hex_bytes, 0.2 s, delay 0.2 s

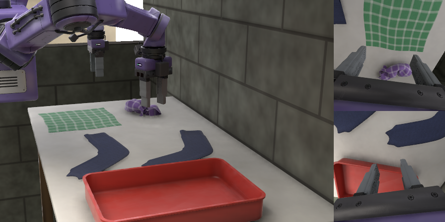R -35 338 1305, 0 100 0, 75 0 66, 46. L -264 353 1815, 0 100 0, -32 0 95, 94. Base. Camera 550, 0 27 96, 100 -1 0

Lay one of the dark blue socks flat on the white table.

84481F896800800800B4D5F162887E80B7D5870C2F800800800
